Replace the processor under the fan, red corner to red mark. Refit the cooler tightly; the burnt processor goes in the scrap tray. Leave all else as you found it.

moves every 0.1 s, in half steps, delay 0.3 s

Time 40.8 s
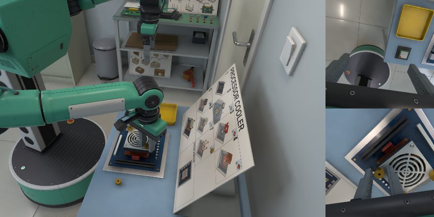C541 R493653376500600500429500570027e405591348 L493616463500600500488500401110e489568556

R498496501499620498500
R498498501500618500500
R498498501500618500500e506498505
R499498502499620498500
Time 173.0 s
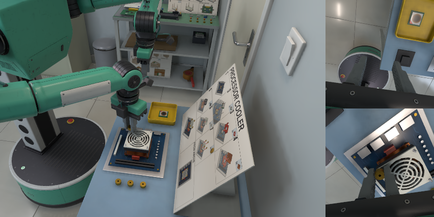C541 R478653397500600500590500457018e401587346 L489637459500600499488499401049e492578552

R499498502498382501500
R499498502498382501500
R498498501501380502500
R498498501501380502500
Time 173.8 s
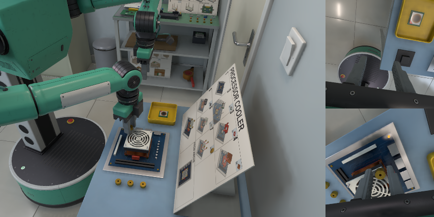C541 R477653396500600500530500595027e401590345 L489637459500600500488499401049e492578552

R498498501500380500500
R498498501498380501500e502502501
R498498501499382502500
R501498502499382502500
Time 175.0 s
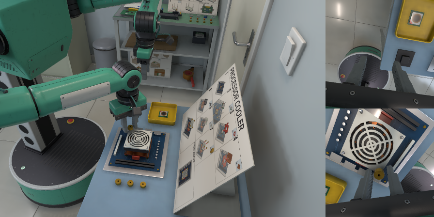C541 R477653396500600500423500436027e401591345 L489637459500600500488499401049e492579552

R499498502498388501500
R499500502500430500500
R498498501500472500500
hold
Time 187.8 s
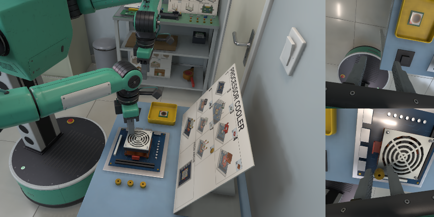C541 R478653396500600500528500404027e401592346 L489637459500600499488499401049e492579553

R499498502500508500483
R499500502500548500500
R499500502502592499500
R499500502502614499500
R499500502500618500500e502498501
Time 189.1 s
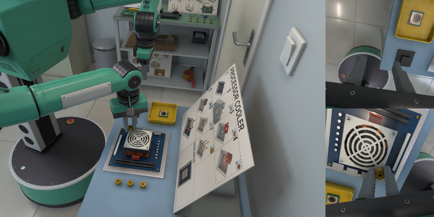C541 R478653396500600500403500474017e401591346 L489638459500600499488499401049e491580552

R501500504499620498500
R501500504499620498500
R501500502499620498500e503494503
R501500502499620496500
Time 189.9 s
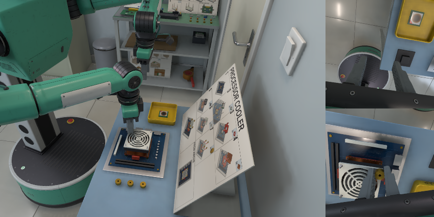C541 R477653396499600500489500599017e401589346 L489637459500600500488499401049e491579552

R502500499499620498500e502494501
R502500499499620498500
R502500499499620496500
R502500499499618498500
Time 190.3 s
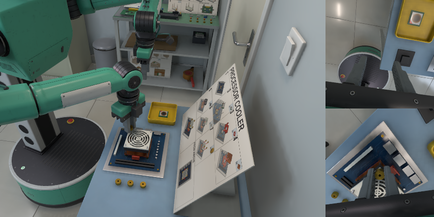C541 R477653397499600500568500573017e401589346 L489637459500600499488499401049e491579553

R500500500499620498500e503492503
R500500500499612498500
R500500500499572498500
R500500500499526498500
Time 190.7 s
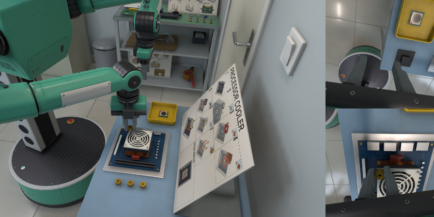C541 R478653397499600500600501496017e401588346 L489637459500600500488500401049e492579552

hold
hold
R500500500499500498510
hold
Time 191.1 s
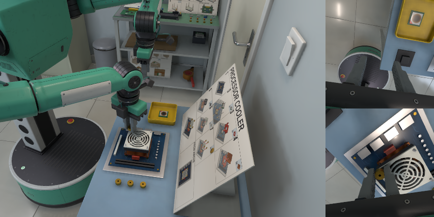C541 R478653397500600500584501446017e401587346 L489637459500600499488499401049e492579552

hold
hold
R498494501500496500500
R498482501500484500500
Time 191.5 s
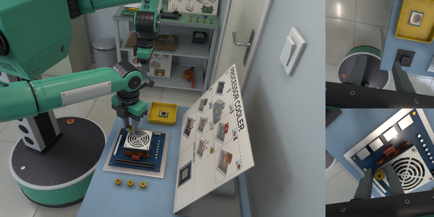C541 R478654397500600500584500446027e401587346 L489637459500600500488499401049e492579552

R498472499498468501500
R500470485498452501500
R501476468500438500500
R502486439501418502500
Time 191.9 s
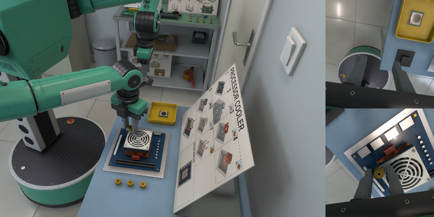C541 R478652396500600500588500452027e401586346 L489637459500600500488499401049e492579553

R505494413501400502500
R505498400500390500500e472508483
R505498400500386500500
R505498400498384501500
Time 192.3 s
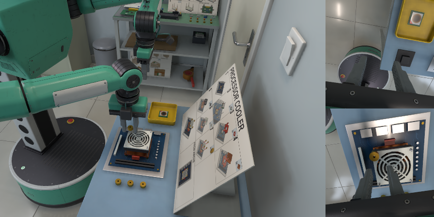C541 R479648387499600500600501502027e398586344 L489637459500600499488499401049e492579553

R507504404498384501500
R506516417500384500500
R503532432500384500500
R501554456499386498500e497526497
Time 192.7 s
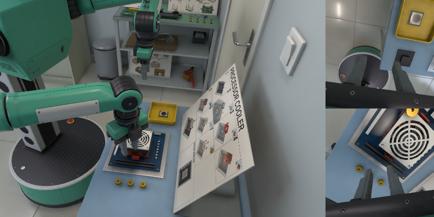C541 R480648366499600500568500574027e392588341 L489637459500600499488499401049e491579553

R501566477498394499500e504526501
R500560492498418501500
R500542500500446500500
R499518502500474500500
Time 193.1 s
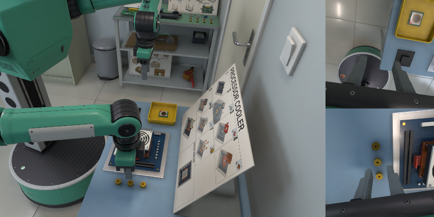C541 R481657353500600501492499600027e390593339 L489637459500600500488500401049e492579553

hold
R499498502
R499498502499500498500
hold
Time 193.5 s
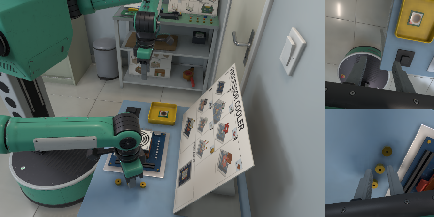C541 R481665352499600500459499591027e391596339 L489637459500600500488500401049e492579553

R498498501500500500500
hold
hold
hold
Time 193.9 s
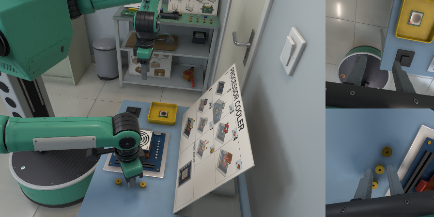C541 R481665352500600500459500591027e390596339 L489637459500600500488500401049e492579553

hold
R499496502
R499496504
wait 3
R498508501
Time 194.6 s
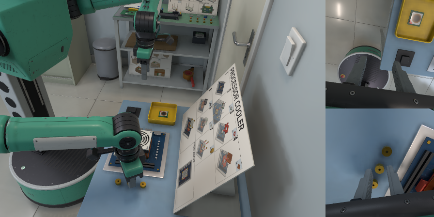C541 R481665353500600500459500591027e390596339 L489637459500600500488500401049e492579553

R498516501
R498522501
R498518501
R498510501
hold
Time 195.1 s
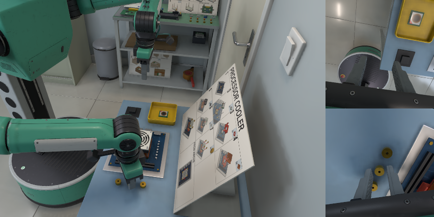C541 R481667353500600500459500591027e391597340 L489637459500600500488500401049e492579553

R499498502
hold
R499498502500500500483
hold
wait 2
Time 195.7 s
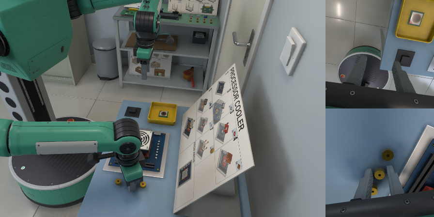C541 R481669352500600500459500591027e391599340 L489637459500600500488500401049e492579553

R499494502
R499482502500492500493
R498464501500478500500
R498444501500442500500
R499432504498404501500
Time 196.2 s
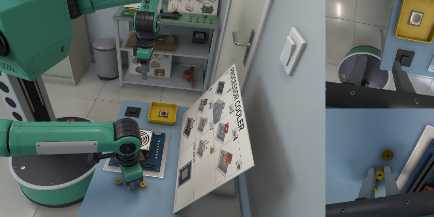C541 R481669353500600500459500591017e391599340 L489637459500600500488500401049e492579553

R503432510498384501500
R507440515500380500500e512478507
R511452524501380502500e520482511
R515462535499382502500e527486515
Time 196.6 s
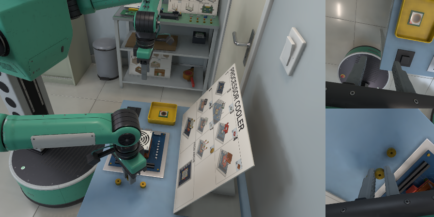C541 R481659353500600500427500569017e390595339 L489637459500600500488500401049e492579553

R521476548499380502500e537492520
R525486555500380500500e540496521
R529492560500380500500
R532494564500380500500
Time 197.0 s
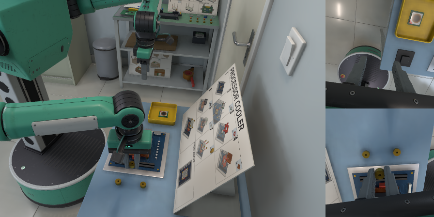C541 R483649357500600500401500490017e392591341 L489637459500600500488500401049e492579553

R529500560499388502500
R524504553498400501500
R515510535500436500500
R505514517500474500500
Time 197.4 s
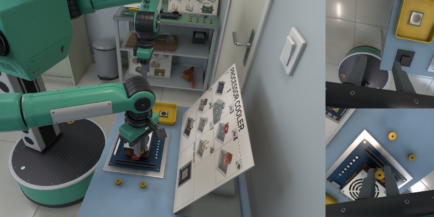C541 R489648369500600500443500418017e400590345 L489637459500600500488500401049e492579552

R501510504
hold
hold
hold
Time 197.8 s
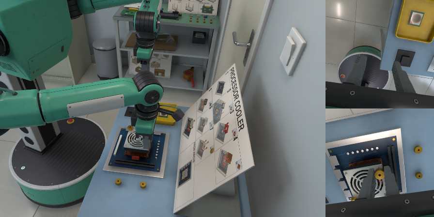C541 R493650376500600500488500401017e405592348 L489637459500600500488499401049e492579552

R496500501500498500500
R496504501
R498506501
R498508501
R498508501
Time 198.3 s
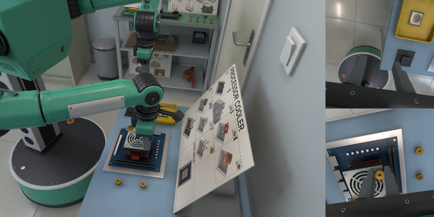C541 R493651376500600500489500401017e405592348 L489637459500600499488499401049e492579553

hold
R499500502
hold
hold
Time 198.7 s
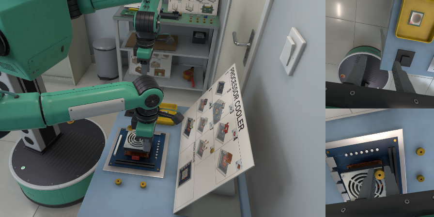C541 R493653376500600500489500401017e405593348 L489637459500600500488499401049e492579553

R499500502499548498500
R499500502501594498500e505498503
R499500502501614498500
R499500502501614498500
R499500502501616498500
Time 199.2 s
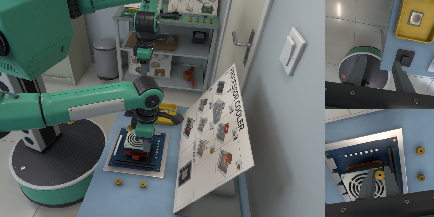C541 R493653376500600500477500403017e405593348 L489637459500600500488499401049e492579553

R499500502502618499500
R499500502502618499500e506496505
R499500502501618498500
R499500502499616498500
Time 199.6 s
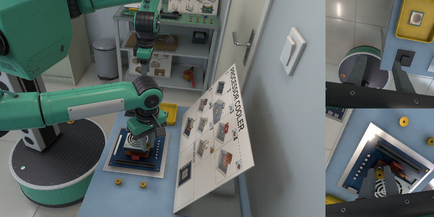C541 R493653376500600500413500451017e405593348 L489637459500600500488500401049e492579552

R499500502499616498500
R499500502501616498500
R499500502501616498500
R499500502501616498500e505498503
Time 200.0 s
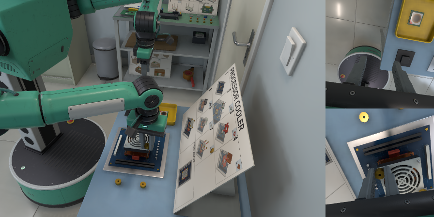C541 R493653376500600500405500533017e405592348 L489637459500600499488499401049e492579553

R499500502499616498500
R499500502499616498500
R499500502499618498500
R499500502499616498500e506494505
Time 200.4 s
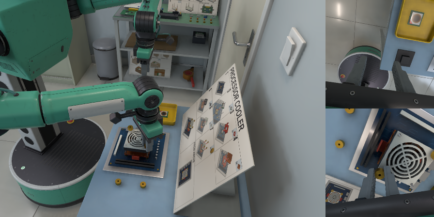C541 R493653376500600500461500592017e405591348 L489637459500600500488500401049e492579553

R499500502499616498500
R499500502501616498500
R499500502501618498500
R498500501502616499500
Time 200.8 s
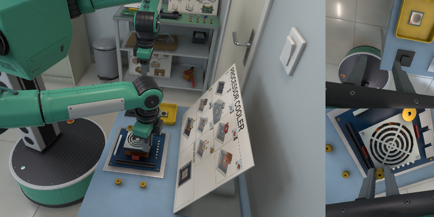C541 R493653376500600500542500591017e405590349 L489637459500600500488500401049e492579552

R498500501502616499500
R499500502501616498500e506490505
R499500502499618498500
R498500501500616500500
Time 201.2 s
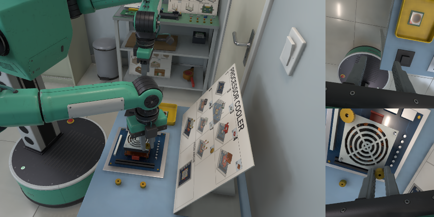C541 R493653376500600500596500530017e405590349 L489637459500600499488499401049e492579553

R498498501502608499500
R498498501501570498500
R498498501499528498500
hold
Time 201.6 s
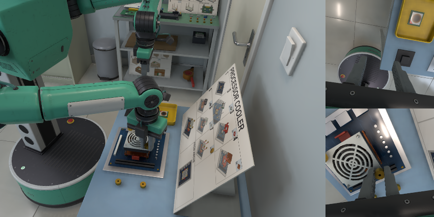C541 R493653376500600500586500449017e405588349 L489637459500600499488499401049e492579553

hold
hold
hold
R498500501
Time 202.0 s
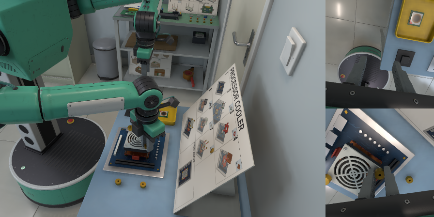C541 R493653376500600500566500425017e405588349 L489637459500600499488499401049e492579553

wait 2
R498498501500452500510
R498498501500404500500
R498498501498382501500
R498498501498382501500
R498496501498380501500
R498496501498380501500
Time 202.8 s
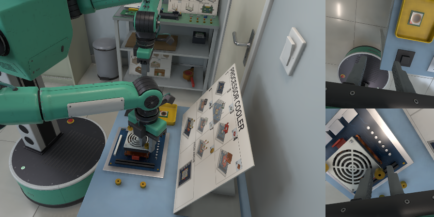C541 R493653376500600501587500450027e405588349 L489637459500600499488499401049e492579553

R499498502500382500500e507502504
R499498502501382502500
R498498501498382501500
R498498501498382501500
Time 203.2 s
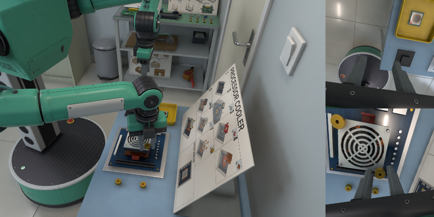C541 R493653376500600500594500533027e405590348 L489637459500600499488499401049e492579553

R498498501500380500500
R499498502500380500500
R498498501498380501500
R499498502498382501500e503500503
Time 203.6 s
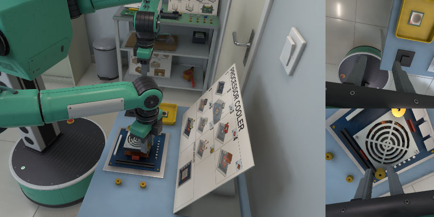C541 R493653376500600500537500593027e405590348 L489637459500600500488499401049e492579553

R499498502501380502500
R499498502501380502500
R498498501498380501500
R498498501498382501500
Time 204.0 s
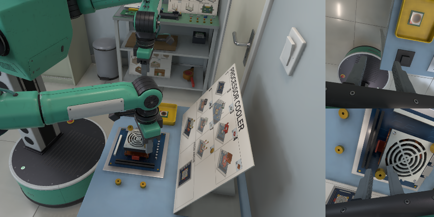C541 R493653376501600500454500589027e405591348 L489637459500600500488499401049e492579553

R498496501500382500500
R499498502501382502500e503502503
R498498501499380502500
R499498502498380501500
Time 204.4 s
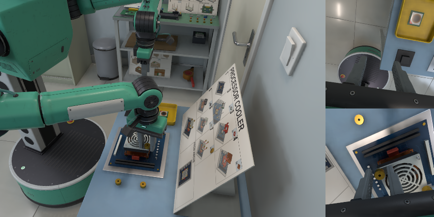C541 R493653376500600500403500523027e405592348 L489637459500600499488499401049e491579553

R499498502500380500500
R498498501500380500500
R498498501499380502500
R498498501498390501500e507500504
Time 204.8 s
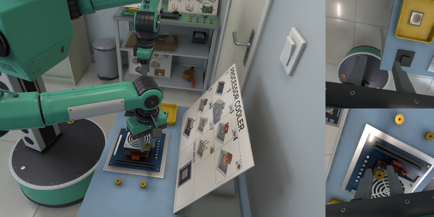C541 R493653376500600500419500441027e405593348 L489637459500600499488499401049e491579553

R499498502498428501500
R498498501500472500500
hold
R500498500500500500500
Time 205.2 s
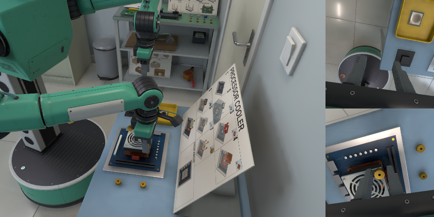C541 R493653376500600500489500401027e405594348 L489637459500600500488500401049e491579553

hold
R499496502
hold
hold
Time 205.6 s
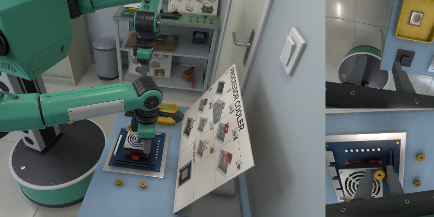C541 R493653376500600500502500400027e405593348 L489637459500600500488500401049e492579553

hold
hold
R499498502
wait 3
R498498501500548500483
R498498501500596500500
R498498501499618498500
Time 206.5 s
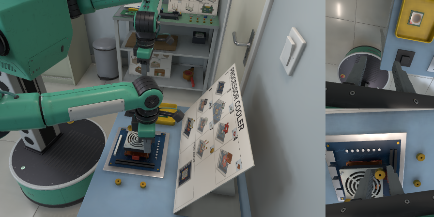C541 R493653376500600500502500400027e405593348 L489637459500600500488499401049e492579553

R498498501499618498500e501496502
R499498502499620498500
R499498502501620498504
R499498502501620498500
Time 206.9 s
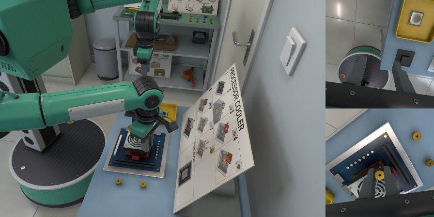C541 R493653376500600500442500419016e405593348 L489637459500600500488499401049e492579553

R499498502501620498500
R499498502499620498500e503494503
R499498502499620498500
R499498502501620498500
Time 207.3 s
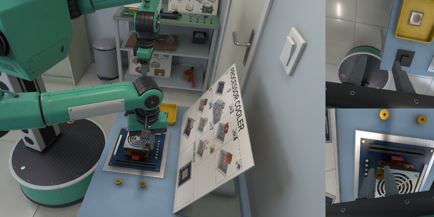C541 R493653376500600500400500491016e405593348 L489637459500600499488499401049e492579553

R499498502501618498500
R498498501499618498500
R498498501499620498500
R498498501499620498500e503492503
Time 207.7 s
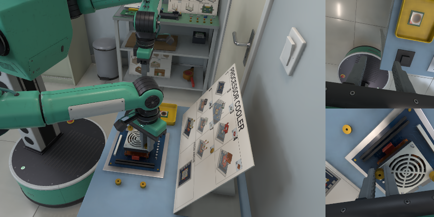C541 R493653376500600500428500570016e405592349 L489637459500600500488500401049e492579552

R498498501499618498500
R498498501499618498500
R498498501499620498500
R498498501499620498500
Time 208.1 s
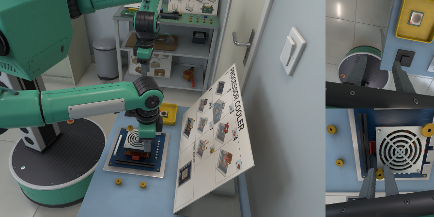C541 R493653376500600500506500600016e405591349 L489637459500600500488499401049e492579553

R498498501499618498500
R498498501499618498500e503494503
R498498501499618498500
R498498501499620498500
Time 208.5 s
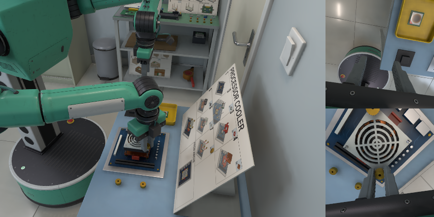C541 R493653376500600500580500560016e405590349 L489637459500600499488499401049e492579553

R498498501499620498500
R498498501499618498500
R498498501499612498500e506494505
R498498501499572498500
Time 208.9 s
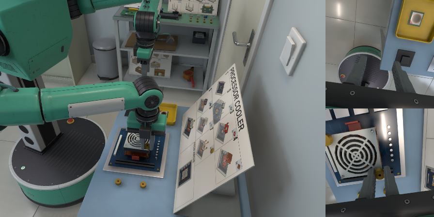C541 R493653376500600500598500479016e405589349 L489637459500600499488499401049e492579553

hold
hold
hold
R498496501500452500511
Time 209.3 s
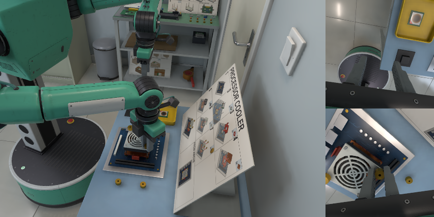C541 R493653376500600500566500425016e405588349 L489637459500600499488499401049e492579553

R498496501500406500500
R498496501500384500500
R498498501498382501500
R501498502498380501500e503500503
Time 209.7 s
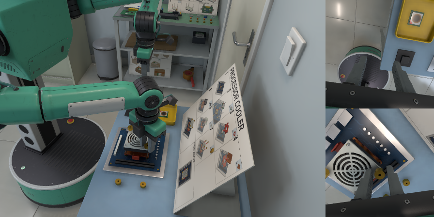C541 R493653376500600500581500441027e405588349 L489637459500600499488499401049e492579553

R499498502500380500500
R499496502500382500500
R498498501498380501500
R498498501498380501500
